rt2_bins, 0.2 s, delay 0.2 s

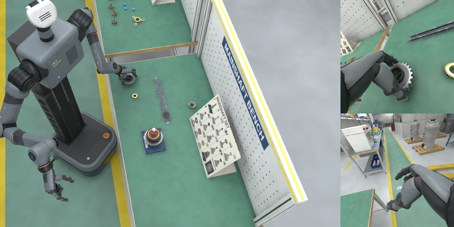R 514 -502 403, 62 25 -74, 29 -95 -8, 48, tips 17 2 124, 28 90 125, 6 44 75, -13 40 66. L 231 372 27, 10 -2 -99, -26 -96 -1, 92, tips 17 9 123, 29 -102 125, 6 -97 124, -13 -40 67. Base. Camera 1061 -663 1922, -21 44 -87, 85 52 6

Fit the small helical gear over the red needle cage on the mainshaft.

0 128 128 128 128 128 128 127 128 128 128 128 128 128 128 128 128 128 128 128 128 128 128 128 128 128 67 129 106 127 127 139 130 128 139 127 128 128 126 128 128 128
